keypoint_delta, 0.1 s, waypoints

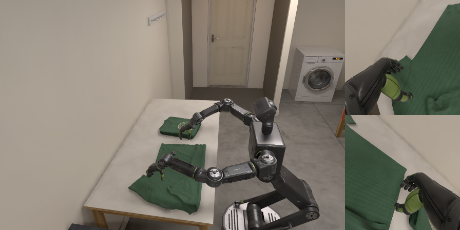R 37 1107 1577, 0 100 0, -98 0 20, 50, tips 15 14 124, 21 79 126, 4 79 125, -13 80 122, -28 82 109. L -169 1101 1148, 0 100 -1, 81 -1 -59, 75, tips 15 -2 124, 21 -92 125, 4 -92 125, -13 -92 121, -27 -93 108. Base. Camera 1201, -3 49 87, 100 6 0

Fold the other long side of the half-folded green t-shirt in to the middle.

R499500500506499499497500501t500500500i500499500m500499500r500500500l500499500 L500500500503500497496500502t500500500i500499500m500499500r500500500l500499500 B546506499
